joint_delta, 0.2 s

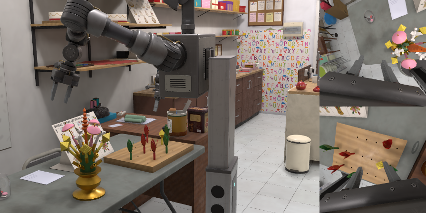R joints 69 78 -90 87 -59 7 82, 436 -571 279, 16 21 -97, 29 -94 -15, 60. L joints 125 39 -126 116 -71 0 -57, 534 341 498, 29 17 -94, -57 -76 -31, 51. Torso joints 934. Base. Camera -434 1707 769, 34 -92 -19, -94 -34 -2

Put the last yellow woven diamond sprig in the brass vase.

R484506507532510451606500 L500500500499500500499500 B500500500
